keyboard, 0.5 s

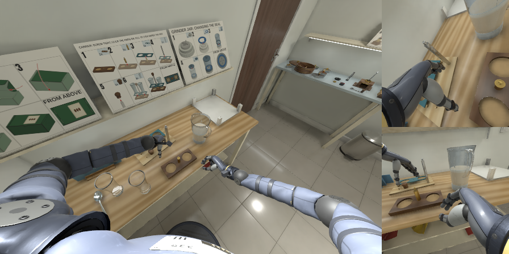R 81 722 343, -72 69 7, -11 -21 97, 14, tips 15 32 125, 23 61 126, 7 61 125, -10 40 66, -21 39 60. L -183 689 445, 2 100 -2, -5 -2 -100, 96, tips 15 12 123, 21 -105 124, 4 -106 125, -12 -107 122, -28 -104 102. Base. Head 11 48. Camera 778, 0 74 67, 100 0 0

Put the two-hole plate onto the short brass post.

R> x1 L> a47 f7 w46 i2 q21 l3
